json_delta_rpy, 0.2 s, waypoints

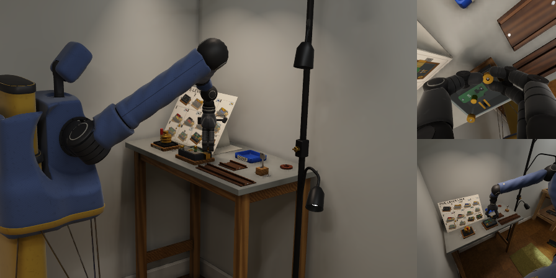R 720 -90 911, 1 1 -100, -60 -80 -1, 9, tips 0 -17 158, 15 14 159, -15 14 159. Base. Camera -837 -2288 1658, 56 79 -25, 82 -57 1

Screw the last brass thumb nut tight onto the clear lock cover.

{"arm": {"position": {"x": 1.6, "y": -1.1, "z": 0.0}, "rotation": {"roll": -0.1, "pitch": 0.1, "yaw": -24.6}, "grip": 0.00, "thumb": {"thumb_x": 0.0, "thumb_y": 5.8, "thumb_z": -3.1}, "index": {"index_x": 0.0, "index_y": -3.9, "index_z": -1.7}, "middle": {"middle_x": 0.0, "middle_y": -3.5, "middle_z": -2.0}}, "base": {"forward": 0.0, "left": -0.1, "turn_left": 0.0}}
